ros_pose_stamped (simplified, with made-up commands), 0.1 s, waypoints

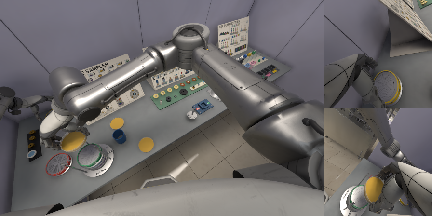R 341 284 1060, -1 0 -100, -30 95 0, 78, tips 11 5 134, 25 99 135, 7 100 136, -11 95 132. L 653 599 869, 0 0 -100, -88 47 0, 104, tips 8 15 130, 25 -118 132, 7 -118 133, -12 -118 128. Base. Camera 128 -7 1482, 58 -10 -81, -16 -99 0
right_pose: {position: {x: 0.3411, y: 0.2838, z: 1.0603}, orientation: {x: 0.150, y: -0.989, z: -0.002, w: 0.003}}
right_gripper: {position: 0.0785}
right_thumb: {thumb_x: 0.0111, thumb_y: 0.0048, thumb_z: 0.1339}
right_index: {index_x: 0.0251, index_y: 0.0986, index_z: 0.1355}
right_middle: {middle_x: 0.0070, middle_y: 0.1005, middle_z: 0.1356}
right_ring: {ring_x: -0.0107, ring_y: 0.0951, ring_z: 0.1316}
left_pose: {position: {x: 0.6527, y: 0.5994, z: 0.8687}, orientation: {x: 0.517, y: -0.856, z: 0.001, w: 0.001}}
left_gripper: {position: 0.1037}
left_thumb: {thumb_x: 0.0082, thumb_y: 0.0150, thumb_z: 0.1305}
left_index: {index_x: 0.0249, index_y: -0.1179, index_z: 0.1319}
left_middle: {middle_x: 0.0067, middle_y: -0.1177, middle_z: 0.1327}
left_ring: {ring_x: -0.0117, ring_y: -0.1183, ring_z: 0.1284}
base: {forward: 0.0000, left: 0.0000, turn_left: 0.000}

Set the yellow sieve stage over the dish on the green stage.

right_pose: {position: {x: 0.3305, y: 0.2980, z: 1.0193}, orientation: {x: 0.127, y: -0.992, z: -0.009, w: 0.001}}
right_gripper: {position: 0.0647}
right_thumb: {thumb_x: 0.0091, thumb_y: 0.0289, thumb_z: 0.1321}
right_index: {index_x: 0.0230, index_y: 0.0857, index_z: 0.1364}
right_middle: {middle_x: 0.0076, middle_y: 0.0925, middle_z: 0.1354}
right_ring: {ring_x: -0.0101, ring_y: 0.0922, ring_z: 0.1316}
left_pose: {position: {x: 0.6530, y: 0.5990, z: 0.8690}, orientation: {x: 0.513, y: -0.858, z: -0.001, w: -0.001}}
left_thumb: {thumb_x: 0.0086, thumb_y: 0.0142, thumb_z: 0.1309}
left_index: {index_x: 0.0249, index_y: -0.1178, index_z: 0.1322}
base: {forward: -0.0001, left: 0.0006, turn_left: 0.000}
